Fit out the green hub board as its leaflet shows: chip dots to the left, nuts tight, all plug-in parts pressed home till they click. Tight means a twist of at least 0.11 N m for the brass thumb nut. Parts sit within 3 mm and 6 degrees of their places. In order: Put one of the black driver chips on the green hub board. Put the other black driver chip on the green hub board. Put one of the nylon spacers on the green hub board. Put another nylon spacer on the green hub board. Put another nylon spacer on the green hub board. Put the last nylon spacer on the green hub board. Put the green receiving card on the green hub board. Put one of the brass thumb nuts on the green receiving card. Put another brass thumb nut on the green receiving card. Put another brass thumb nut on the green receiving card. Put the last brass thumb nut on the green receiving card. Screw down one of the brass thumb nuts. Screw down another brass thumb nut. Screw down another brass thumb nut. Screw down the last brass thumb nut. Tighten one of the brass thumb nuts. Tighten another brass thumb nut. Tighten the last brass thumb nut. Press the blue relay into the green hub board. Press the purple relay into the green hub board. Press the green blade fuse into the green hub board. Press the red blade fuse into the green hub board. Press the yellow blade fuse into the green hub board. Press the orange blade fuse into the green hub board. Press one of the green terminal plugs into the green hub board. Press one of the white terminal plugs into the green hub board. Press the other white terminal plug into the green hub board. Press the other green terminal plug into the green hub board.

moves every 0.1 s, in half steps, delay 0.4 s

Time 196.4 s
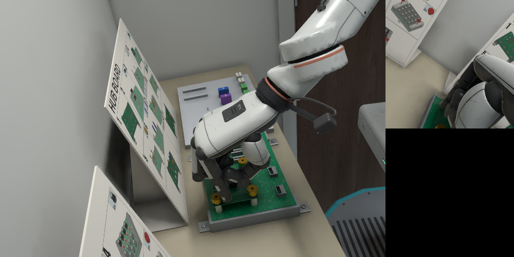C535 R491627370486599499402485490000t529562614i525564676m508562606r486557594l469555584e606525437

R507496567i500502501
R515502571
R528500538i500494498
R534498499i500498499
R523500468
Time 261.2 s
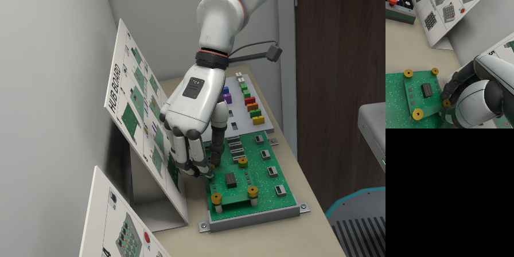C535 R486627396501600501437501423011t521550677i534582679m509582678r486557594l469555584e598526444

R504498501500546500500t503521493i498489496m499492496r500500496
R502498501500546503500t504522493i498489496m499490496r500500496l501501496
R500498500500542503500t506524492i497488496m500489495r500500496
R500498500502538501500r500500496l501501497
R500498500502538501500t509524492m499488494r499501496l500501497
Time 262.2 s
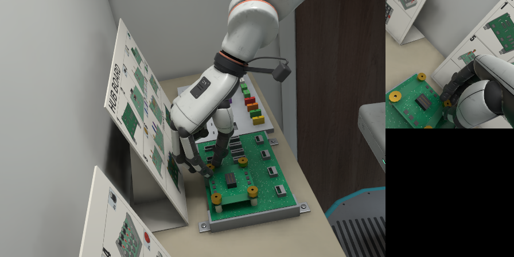C535 R487627395501600500405501469007t515552676i534578678m509583678r486558584l470558576e607524444

R499498502502524501500t515524492i497489496m499487494
Rr499502499
Rt516525491m499490495r499502499
Ri497488495
R500498500500508500500
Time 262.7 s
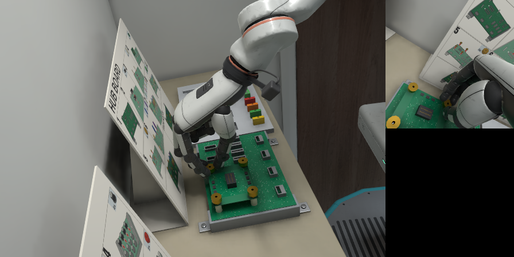C535 R487627395500600499400500506006t515552676i534579678m509581677r486559580l469559573e606524442

R500498500500526500500t517525491i497487495
R498498499500542500500
R498498499502546501500
R499498502503540500500t509525491
R499498502501522498500
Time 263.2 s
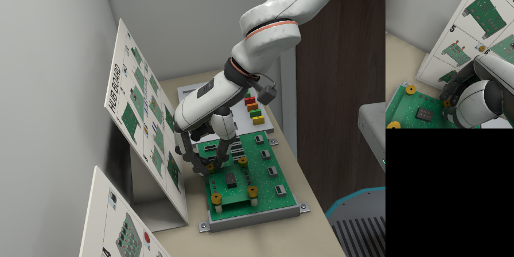C535 R487627395501600500401501515006t516553676i535579678m508580677r485561579l469560572e605525441

hold
R498498503500502500500
hold
hold
R499498502500516500500
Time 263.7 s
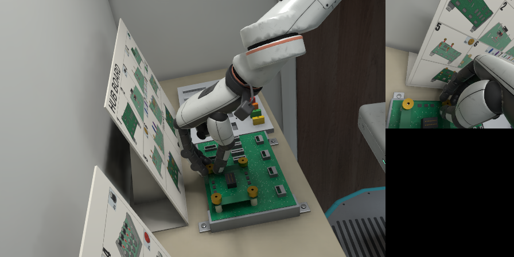C535 R486627395500600500408500540006t521552677i535577677m508581677r485561579l469560572e601526437

R498498503500532500500
R498498503500536500500
R501498506500532497500t501522492i497493497m500487495
R502498504500520497500
Rt500522492m500487494
R502500507500502500500
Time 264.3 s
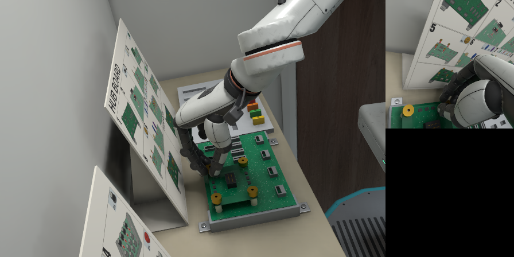C535 R486627395500600500417500556004t528554676i534575677m508582677r485561579l469560572e598527434

Rt500522492i498494498m500486493
hold
Rt499517494i499496498m500489495
Rt500506498i500499499m500496498
Rt501500500i500501500m500501500
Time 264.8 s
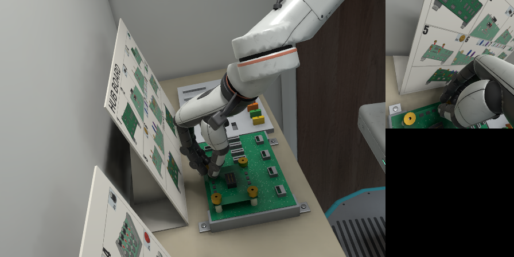C535 R486627394500600500422500562004t526553677i533575677m508583678r485561579l469560572e596528433

Rt501499500
Rt501499500i500502500m500502500
Rt501499500i500503500m500502500
Rt500495499i500509500m500506500r500499502l500499502
Rt497493499i500512500m501506500l500500504
Rt495494499i500512501m501503500r500497508l500498505
Rt495497500i500506501m501499500r500498505l501497508
Rt497500500i500501501r501496506l501498505
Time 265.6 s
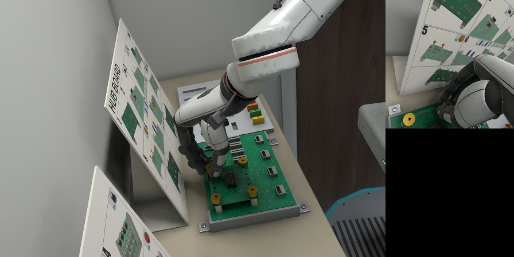C535 R486626395500600500422500563013t527548677i533580677m508587678r485561580l469560573e596528433

R503494502i500498500r501497505l501500504
R505492504500496500500t500501500l501500502
R503494505500476500500r500500503l501500502
R502498504500452500500r500501502
R502496504500432500500l500499502
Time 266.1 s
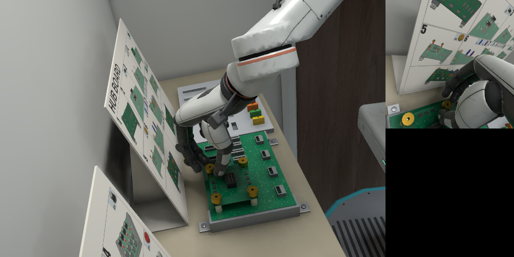C535 R486626395500600500422500563024t521543676i533589678m509589678r486556589l469557581e596528433

R503496502499426502500r499501502
R503496502497434500500
R502496504497446500500l501500501
R500496503496452502500
R500496503496456502500
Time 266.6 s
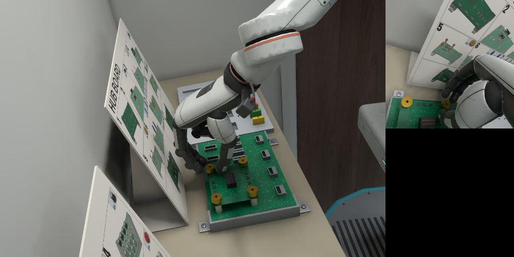C535 R486626395501600501402501522023t522544676i533589678m509588678r486556592l469556584e604525440

R500496503499460502500
R500498503499462502500
R500498503497462500500
R500498503497462500500
R500498503497462500500
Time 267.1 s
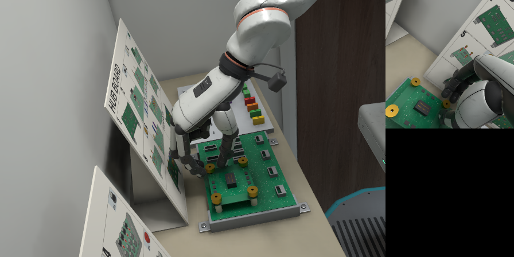C535 R487626396501600501403501477023t522544676i533589678m509588678r486557593l470556585e607524444

R500498503498460499500
R500498503498458499500
R502498501496458499500
R500498500496464499500
R500496500498474499500
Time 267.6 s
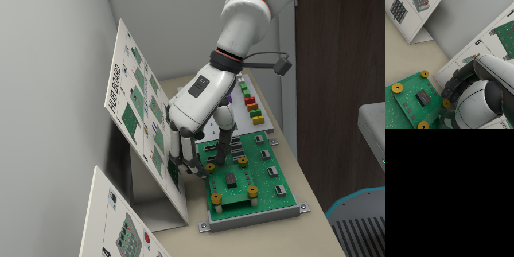C535 R487626396501600501418501443023t522544676i533589678m509588678r486557594l470556585e604525444

R500498503498486499500
hold
R502498501
hold
Rt500502500i500498500m500497500
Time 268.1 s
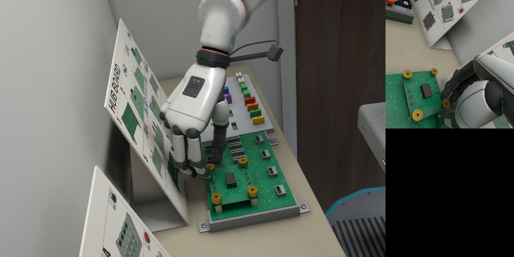C535 R486626396501600501437501422023t522544676i533589678m509588678r486557594l470556585e598526444

R502502501t500504500i500496500m500495500
R502504501
Rt500503500i500496500m500495500
Rt500503500i500496500m500495500
Rt499503500i500496500m500495500
Rt499500500i500496500m500501500
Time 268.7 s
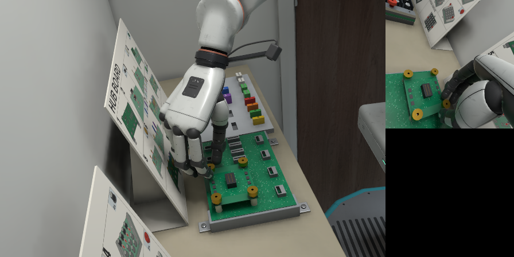C535 R486627396501600500437501422016t522547676i533585678m509584678r486557594l470556585e598526444

Rt500505498i500498499m500497498l500500499
R503498502500504500500t502517494i498493497m499492495r500501497l500500496
R504498501500520500500t503525491i498490495m499487494r500500496l501500496
R504498501502538501500t502520494i498490497m499490496r500500496l501501496
R503496500502546501500t502521493i498489496m500490496r500500496l501501496
R503496500500546500500t504525491i497488496m500488495r500501496
R503498500500540500500m500487494r500501496l501501497
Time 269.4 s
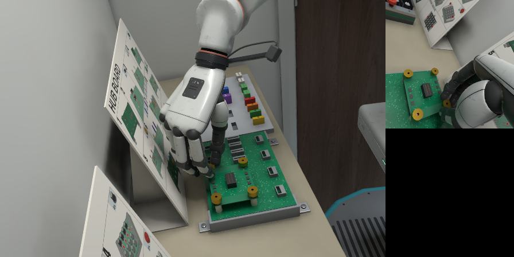C535 R486627396501600500434501424009t522551675i533582678m508580677r486557592l469556583e599526444

R503498500502538501500r500501496l500501497
R501498498502538501500t508525491m499486493r500501496l500501497
R503498500502540501500
R503498500502540501500t511525490r500501497l500501497
R500498500502540501500
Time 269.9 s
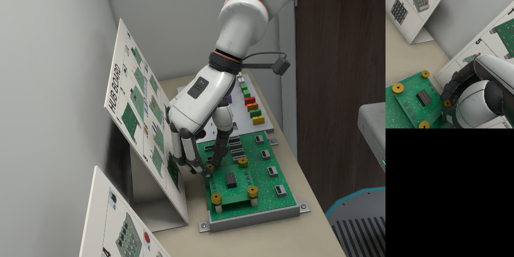C535 R487627396502600500411501455007t518552675i533580677m509581678r486557586l470557577e606524444

R500498500502542501500t513525491i498491496m499483492r500502498l500501498
R500498500501544498500
R498498499501556498500
R498496499503568500500t515526491r499502499
R498496499502576501500
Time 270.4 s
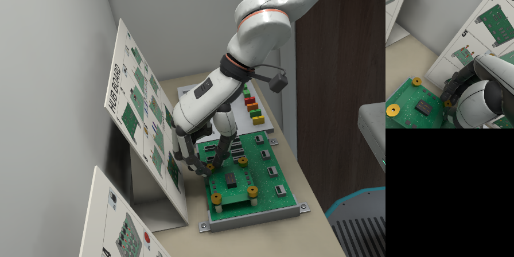C535 R487627395501600500400501490007t515552675i533578677m509582678r486559581l469559573e607524443

R497496500500580500500t518526491
R497496498500560500500
Rt519526490i497489496m499488494
hold
R498496499501502498500
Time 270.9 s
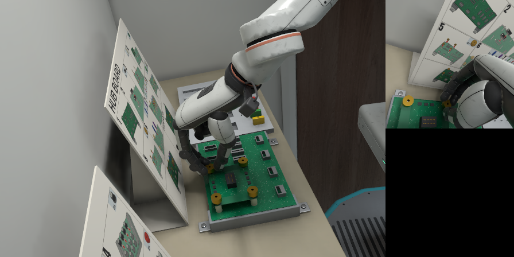C535 R486627395500600499412500547006t514552675i534579677m509579677r486561580l469559572e599526435

hold
hold
Rt512524492i498491497
Rt505511497i499496499m500494498
Rt500499500i500501500m500501500
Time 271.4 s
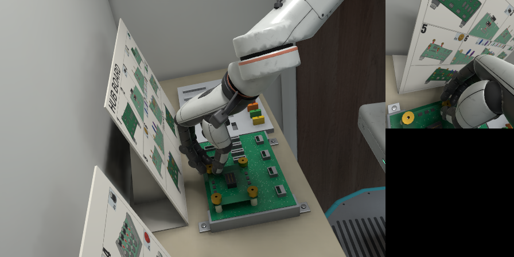C535 R486627395500600500422500563007t520551676i533579677m509581677r486561580l469559572e596528433

hold
Rt501499500i500502500m500502500
Rt501499500i500503500m500502500
Rt501497500i500504500m500503500
Rt502496500i500506500m500506499r500497504l501497504
Rt502496501i500505501r500498504l500498504
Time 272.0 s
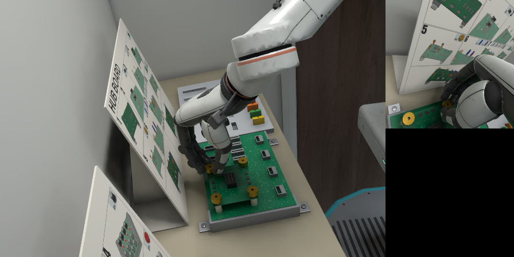C535 R486627395500600500422500563012t519549676i534580677m509583678r486561580l469559572e596528433

Rt501498500i500504501m500503500r500497509l501497508
Rr500499507l501499505
R502498504r500499504
R505494507r500500503l501500502
R505494507r500500503l500500502
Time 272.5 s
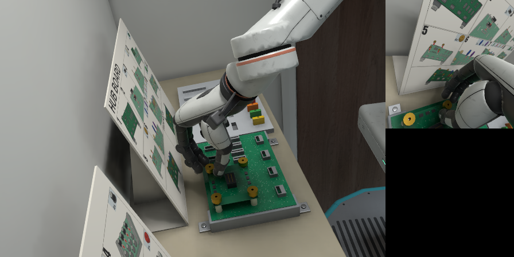C535 R486626395500600500422500563023t521544677i534587678m509589677r486559585l469557577e596528433

Rl500500502
Rr500500503l500500503
hold
hold
R503488502500496500500
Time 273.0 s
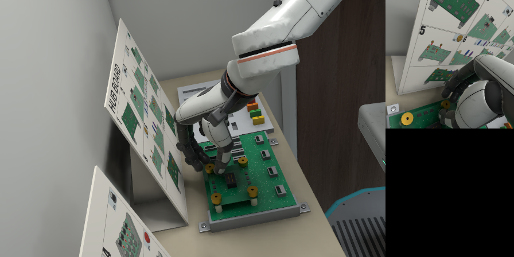C535 R486626395500600500422500563023t521544676i534588678m509589678r486558592l469556582e597527433

R505474504500492500500
R507468503499484502500
R510474503499476502500
R515480504500470500500
R515484504500466500500
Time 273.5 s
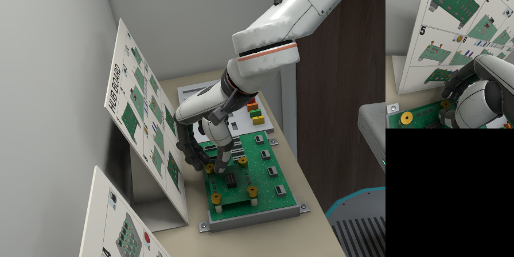C535 R487624396501600500421500561023t521544676i534588678m509589678r486558594l469556584e598527434

R515486504500466500500
R515490504500466500500
R515492504499464502500
R515492504497464500500
R515492504497466500500
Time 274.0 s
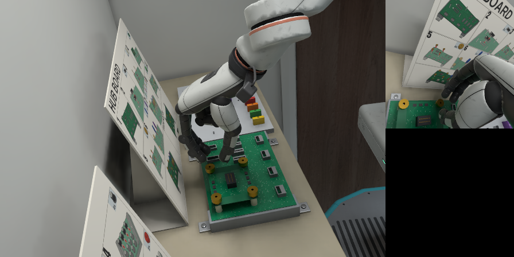C535 R490619396501600501407500536023t521544676i534588678m509589678r486558594l469556584e607524441

R515496504498466499500
R515498504498466499500
R515496504499464502500
R513498506499464502500
R513498506497464500500
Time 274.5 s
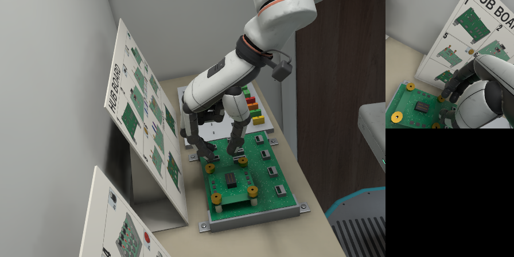C535 R493618396501600501400501503023t521544676i534588678m509589678r486558594l469556584e614523446

R515500504498466499500
R515502504498466499500
R515504504498466499500
R515504504498466499500
R515506504498466499500
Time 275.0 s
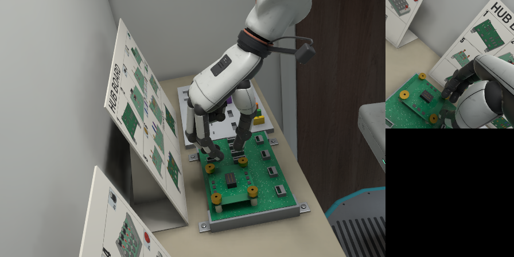C535 R497618397500600501405501470023t521544676i534588678m509589678r486558594l469556584e619523448

R513508503498464499500
R513512503498466499500
R513512503498470499500
R513514503498474499500
R510516503498478499500
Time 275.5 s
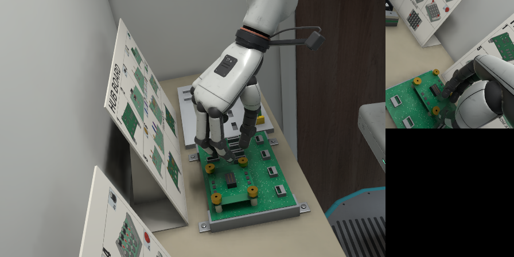C535 R501619397500600501420501440023t521544676i534588678m509589678r486558594l469556584e619523448

R506522502498484499500
R503524502498492499500
R503516502498498499500
hold
hold
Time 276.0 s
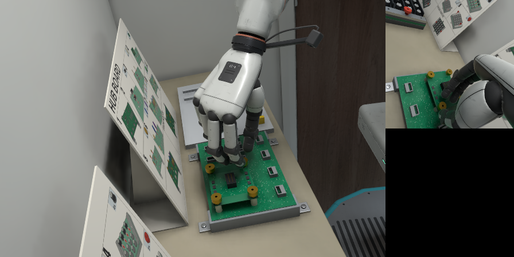C535 R503624398500600501436500423023t521544676i534588678m509589678r486558594l469556584e615523447

hold
hold
R500498500
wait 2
R502500501m500499500
R502502501t501503500i500496500m500495500
R502502501501500498500
Rt500503501i500495500m500495500
Rt500502501i500495500m500495500
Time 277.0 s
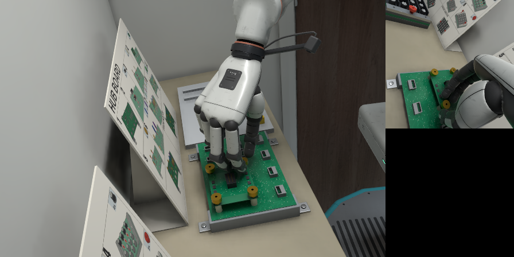C535 R503626397501600500437500422023t521544676i534588678m509589678r486558594l469556584e614523447

Rt500503500i500495500m500495500
Rt500505500i500495500m501500500
R502500501500504500500t500506500i500500499m500501500
R502500501500520500500t501508498i499496499m500495498r500500499l501500499
R502500501500538500500t501515494i498493497m499490496r500500496l501501496
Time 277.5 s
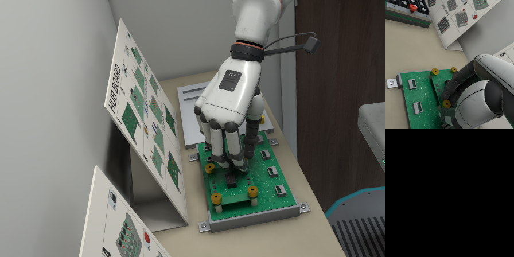C535 R503626397501600501437501422013t521548677i534582678m509582678r486558594l469556584e613523447

R502500501499544502500t503523491i497488496m499487494
R502498501500542503500m499489495r500500496l501501496
R502498501502538501500i498489496m499488495r500500496l501501497
R500498500502536501500r500500496l501501497
R500498500502536501500t506522493r500501496l500501497
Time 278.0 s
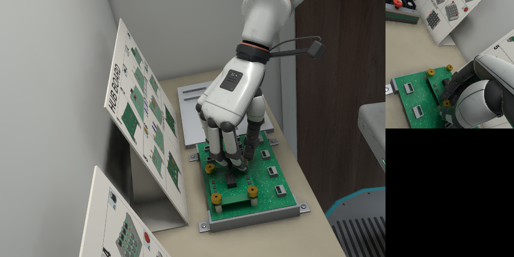C535 R503627397502600500421501439008t520551676i533580678m509581678r486558590l470557581e618523448

R502498501502538501500t506520494i498491497m500489496r500501496l500501497
R500498500500538500500t507522493i497490497m500488495r500501496l500501497
R500498500500538500500t507521493i498491497m500488495r500501496l500501497
R500498500500542500500t507516495i498493498m499490495r500501496l500501497
R500500500503550500500t508519494i498492497m499489495
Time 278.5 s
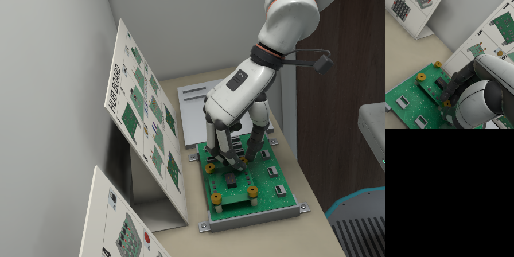C535 R503627397501600500405501470007t518551676i534578677m509581678r486558585l470558576e622523449

R500500500503552500500t509521493m499487494r499502498
R500498500500552500500t509523492i497491496
R500498500500554500500t510523492
R500498500501554498500t511523492
R500498500501554498500m498486493
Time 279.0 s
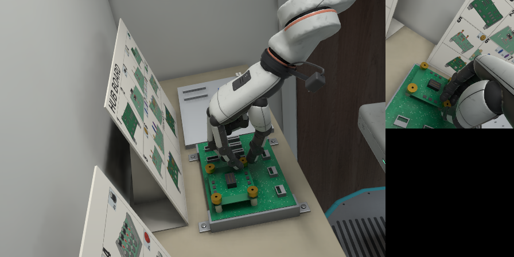C535 R503626397500600500401500511007t518551676i534578678m509581678r486560580l469560573e619523448

R500500500501552498500
R499498502501540498500
R500498503500520497500t514523492
R500498503500506497500
hold
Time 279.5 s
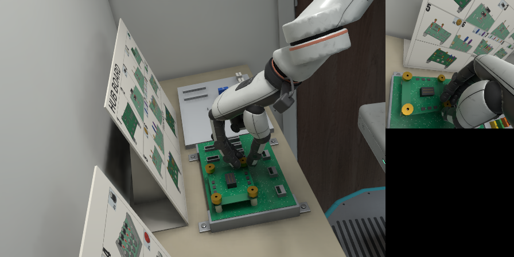C535 R503626397499600500417499556007t516551676i533577677m508582678r486561580l469560572e610524442

Rt513523492i498493497
Rt499510497i499498499m500493497
Rt492499500i500501500m501500500
Rt492498500i500502500m500501500
Rt494497500i500502500m500501500
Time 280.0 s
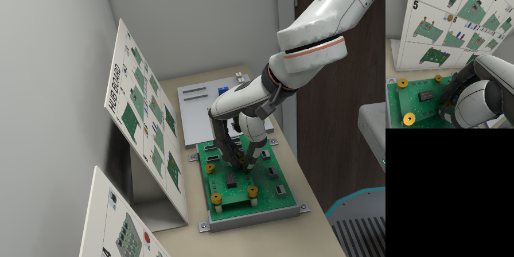C535 R503626396500600500422500562006t525552676i533576677m508582678r486561580l469560572e608524440

R505500504t497498499i500503500m499502499
Rt498497499i500503500m500503499
Rt501495500i500509501m500505500r500497504l500500503
Rt502497501i500510501m501504500r500497509l501497507
Rt503499501i500507501m501502500r500497509l500498505
Ri500502500r500499504l501497507
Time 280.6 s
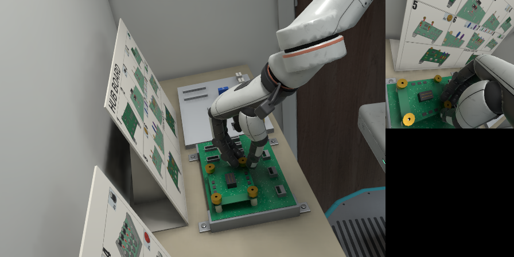C535 R503626397500600500422500563014t518547676i533580677m508585678r486561580l469560572e608524440

R500496503t502500500r500500503l501498505
R502494504t501500500i500499500r500500503
R502494504500484500500l501500503
R502496504500462500500r500500503
R502498504500440500500r500500503
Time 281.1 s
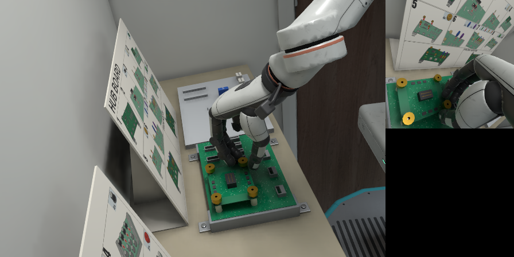C535 R503626397500600500422500563024t520544677i533590678m509589678r486557588l469556580e608524440

R503498502499426502500
R503498502499428502500
R500496503499442502500
R500496503497452500500
R500496503496456502500
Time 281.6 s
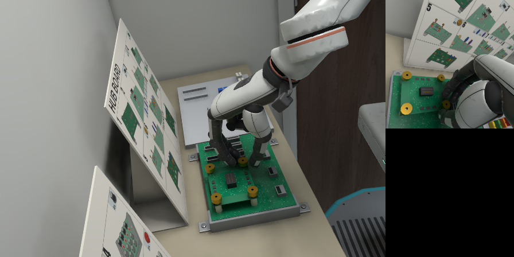C535 R503626397501600501406501534024t521544677i533589678m509589678r486557593l470556584e616523446

R500496503496456502500
R500496503499462502500
R500498503499464502500
R500498503497464500500
R499498504497464500500
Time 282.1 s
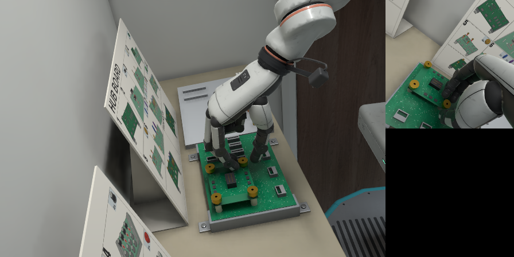C535 R503626397501600501401501483024t521544677i533589678m509589678r486557594l470556585e622523450

R499498502498462499500
R499498502498462499500
R499498502498460499500
R502498501497462500500
R500498500497468500500
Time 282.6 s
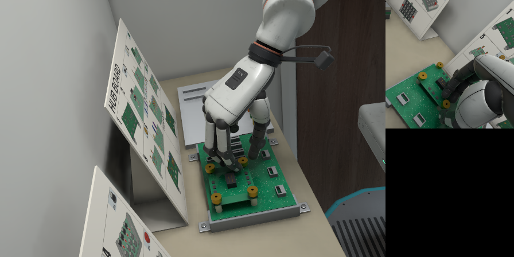C535 R503626398501600501413501450024t521544677i533589678m509589678r486557594l470556585e620523449

R500498503498476499500
R500500503498488499500
hold
hold
hold
